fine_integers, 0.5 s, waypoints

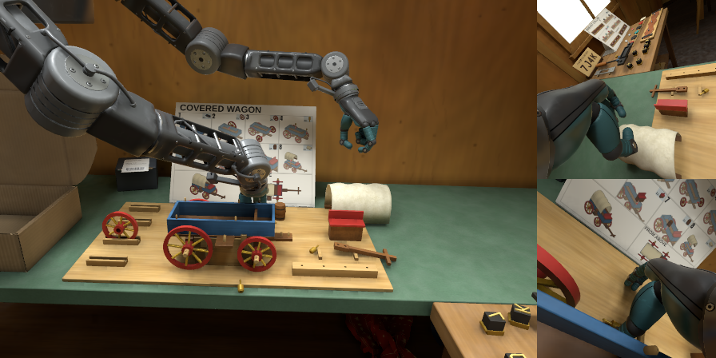R 453 86 849, 5 -1 -100, -11 99 -1, 84, tips 15 -3 124, 24 96 125, 6 96 125, -10 40 66. L 694 217 1013, 0 -2 -100, -75 66 -1, 11, tips 17 -29 106, 18 -65 107, 6 -43 74, -10 -40 66. Base. Camera 629 -751 1308, -15 92 -37, 98 17 3
45266,8636,84889,-1670,30880,-130,8430,1464,-317,12435,2374,9622,12539,618,9604,12501,-999,4030,6570,69408,21710,101324,12926,-28570,231,1062,1749,-2877,10643,1785,-6542,10745,631,-4337,7379,-1016,-4043,6592,0,0,0

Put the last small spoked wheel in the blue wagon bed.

45250,8654,84499,-1671,30871,-134,7969,1464,183,12535,2374,9422,12639,618,9304,12601,-997,4030,6579,69415,21720,101334,12927,-28570,232,1028,1746,-2911,10636,1782,-6553,10751,630,-4338,7390,-1015,-4043,6602,-2,6,-1
